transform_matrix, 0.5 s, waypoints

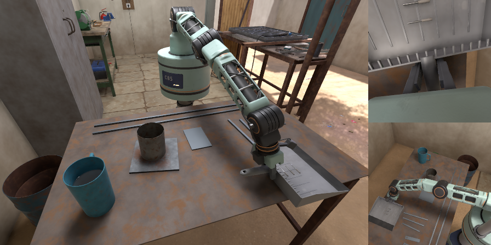R 523 626 10, -6 29 -96, 69 70 17, 24. Camera 1020 565 519, -72 -40 -57, -49 87 0
matrix: -0.718 0.693 -0.063 0.523 0.651 0.702 0.288 0.626 0.244 0.166 -0.956 0.010; gripper: 0.024

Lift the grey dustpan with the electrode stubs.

matrix: -0.705 0.700 -0.112 0.519 0.666 0.708 0.234 0.613 0.243 0.090 -0.966 0.065; gripper: 0.000
